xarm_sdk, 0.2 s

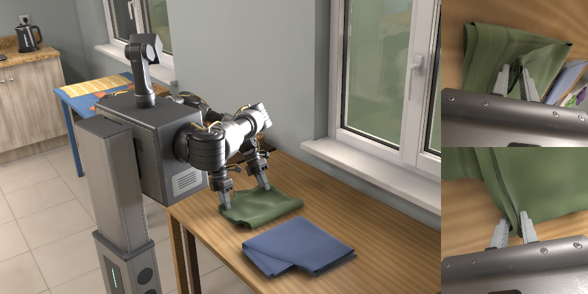R 364 19 786, -4 -22 -97, -16 -96 23, 22. L 557 -24 795, -10 -58 -81, -13 -80 59, 20. Base. Camera -721 -1240 1836, 59 68 -43, 73 -68 -8
right.set_servo_cartesian([363.8, 18.9, 785.6, 166.9, 0.0, -9.7])
right.set_gripper_position(168)
left.set_servo_cartesian([556.6, -24.0, 794.8, 144.1, 0.0, -9.5])
left.set_gripper_position(152)
base.move(0.0, 0.0, 0.0)

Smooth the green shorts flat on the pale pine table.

right.set_servo_cartesian([366.6, 35.6, 782.5, 169.9, -0.1, -9.7])
left.set_servo_cartesian([559.2, -7.6, 794.6, 144.0, 0.0, -9.5])
